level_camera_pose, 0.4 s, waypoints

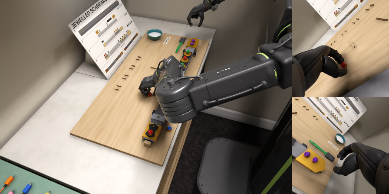R 244 619 1139, 0 100 0, -93 0 36, 28, tips 12 19 104, 20 59 105, 6 60 105, -9 34 55, -18 33 50. L -3 713 722, 1 100 0, 93 -1 -36, 23, tips 13 -21 104, 20 -57 105, 6 -57 105, -9 -33 56, -18 -33 50. Base. Camera 744, -2 71 70, 100 3 0
R561655535500600500407500536028t500500500i500500500m500500500r500500500l500500500 L499678430501600500593499464023t500500500i500500500m500500500r500500500l500500500 B500500500

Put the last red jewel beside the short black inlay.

Rm500501500l501500499 L499679430501600500593500464000t500494500i500508500m500508500
